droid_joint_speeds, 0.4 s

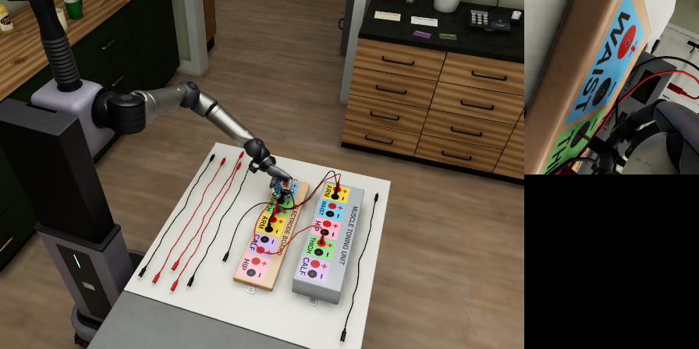R joints 75 4 -59 86 10 -16 28, 224 -596 50, -81 -31 -49, 41 -91 -11, 0, tips 15 29 90, 16 47 92, 6 37 53, -8 36 47. Torso joints 825. Base. Camera -793 -890 1185, 68 25 -69, 35 -94 1

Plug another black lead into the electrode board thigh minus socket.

[-0.18, -0.17, -0.14, 0.06, 0.12, -0.01, 0.27, 1.00, 0.000, 0.000, 0.000, 0.000, 0.000, 0.000, 0.000, 0.000, 0.000, 0.000, 0.000, 0.000, 0.000, 0.000, 0.000, 0.000]
